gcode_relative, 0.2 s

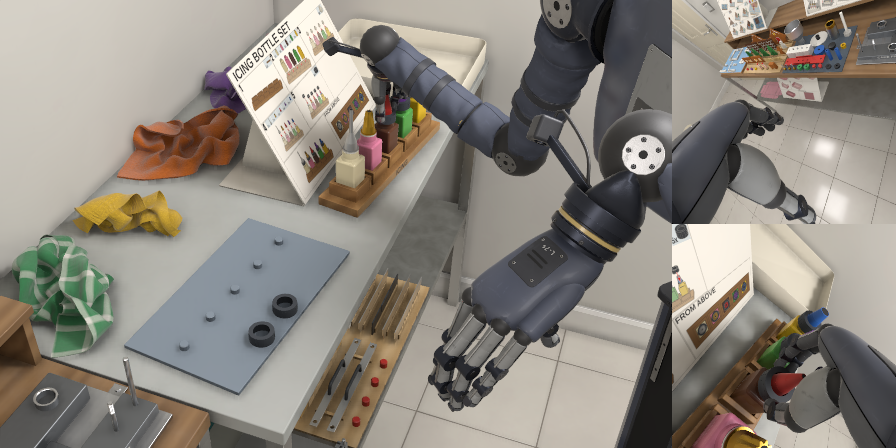R 120 -680 131, 0 0 -100, -72 -70 0, 35, tips 16 20 124, 23 70 125, 6 70 125, -10 43 56, -22 42 51. L 498 202 437, 0 0 -100, -100 0 0, 96, tips 15 12 123, 21 -106 124, 4 -106 125, -13 -107 122, -28 -104 102. Camera 856 610 997, -34 -71 -62, -90 44 0

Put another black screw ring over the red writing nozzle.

T1 G91 G1 X0.1 Y0.0 Z1.2 A0.0 B0.0 C0.0 S21.5
T1 M100 (thumb) -1.3 -12.1 2.1
T1 M100 (index) 0.4 6.7 2.0
T1 M100 (middle) 0.0 5.5 1.5
T2 G91 G1 X0.0 Y-0.1 Z0.0
